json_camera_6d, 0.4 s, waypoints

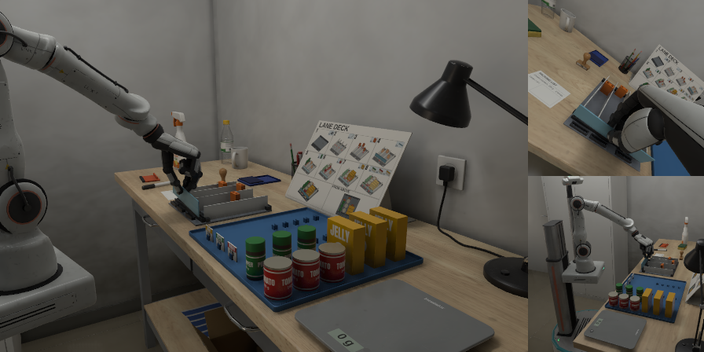R -256 37 1331, 4 96 27, 86 -18 49, 0, tips 22 55 176, 34 75 178, 9 74 178, -14 60 80, -31 59 72. Base. Camera 423, -2 -97 -23
{"arm": {"position": [-0.256, 0.037, 1.331], "rotation": [-0.515, -0.211, 0.831, 0.856, -0.175, 0.486], "gripper": 0.000, "thumb": [0.022, 0.055, 0.176], "index": [0.034, 0.075, 0.178], "middle": [0.009, 0.074, 0.178], "ring": [-0.014, 0.060, 0.080], "little": [-0.031, 0.059, 0.072]}, "base": [0.000, 0.000, 0.000]}

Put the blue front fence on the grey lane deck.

{"arm": {"position": [-0.254, 0.038, 1.332], "rotation": [-0.515, -0.198, 0.834, 0.856, -0.181, 0.485], "gripper": 0.000, "thumb": [0.023, 0.071, 0.171], "index": [0.032, 0.067, 0.175], "middle": [0.008, 0.067, 0.174], "ring": [-0.014, 0.060, 0.080], "little": [-0.031, 0.059, 0.072]}, "base": [0.000, 0.000, 0.000]}
